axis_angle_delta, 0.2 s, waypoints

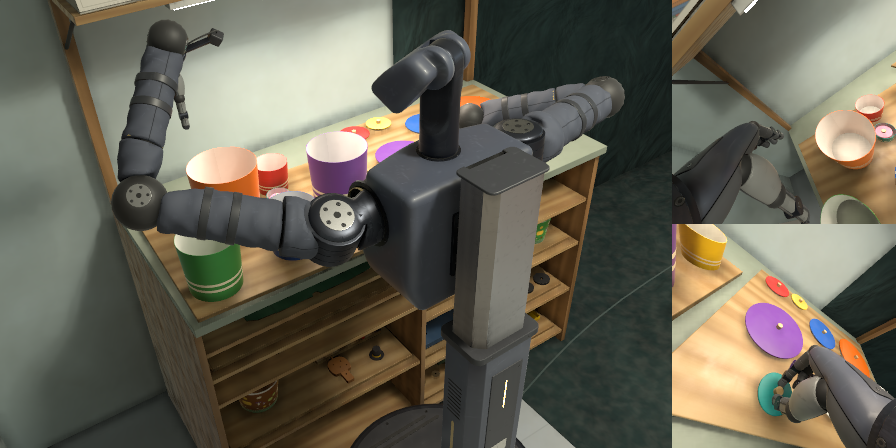R 464 -371 36, 1 -1 -100, 98 -19 1, 4, tips 15 33 124, 16 59 126, 7 44 74, -10 40 66, -21 39 59. L 519 321 405, 0 0 -100, -100 0 0, 96, tips 15 12 123, 21 -106 124, 4 -106 125, -13 -107 122, -28 -104 102. Base. Camera -781 719 1056, 69 -41 -59, -55 -84 -6

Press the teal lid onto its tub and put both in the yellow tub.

right position: 0.0 0.0 0.5; gripper: 0.0; thumb: 0.0 0.5 -0.2; index: 0.0 -0.6 -0.3; middle: 0.0 0.0 -0.2; ring: 0.0 0.0 -0.2; little: 0.0 0.0 -0.2
left position: 0.0 0.0 0.0
base: 0.0 0.0 0.0
